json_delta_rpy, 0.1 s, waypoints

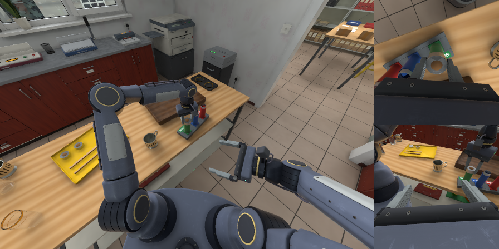R 270 -76 241, 31 88 -36, 95 -29 12, 110. L 524 81 129, 0 0 -100, -45 89 0, 44. Base. Camera 48 11 685, 62 9 -78, 15 -99 0

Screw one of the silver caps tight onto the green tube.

{"right": {"position": {"x": 0.1, "y": -0.2, "z": 0.2}, "rotation": {"roll": 0.0, "pitch": -0.1, "yaw": 0.0}}, "left": {"position": {"x": 0.1, "y": 0.5, "z": 0.2}, "rotation": {"roll": 0.0, "pitch": 0.1, "yaw": -5.2}, "grip": 0.31}, "base": {"forward": 0.0, "left": 0.4, "turn_left": -0.1}}
